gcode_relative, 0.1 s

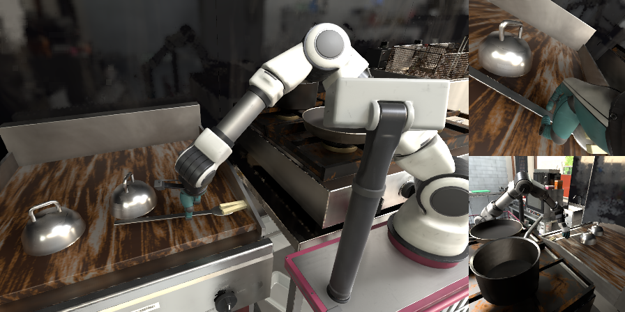R 578 456 7, -5 10 -99, 98 -17 -7, 6, tips 17 31 108, 18 59 109, 6 45 63, -10 43 56. Camera -6 533 497, 83 -32 -46, -36 -93 -1

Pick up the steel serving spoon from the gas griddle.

G91 G1 X0.1 Y-0.6 Z0.0 A0.0 B0.0 C0.0 S0.0
